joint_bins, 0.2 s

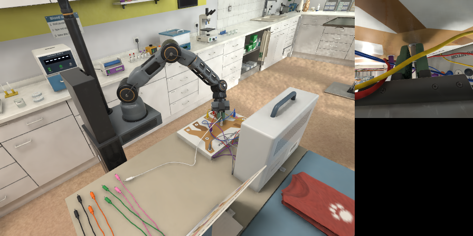R joints 36 47 90 -43 53 124, 403 -378 62, -34 -42 -84, 76 -65 1, 11. Torso joints 575. Base. Camera -299 -886 699, 49 65 -58, 75 -65 -8

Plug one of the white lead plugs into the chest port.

128 129 128 128 127 129 1 128 128 128 128
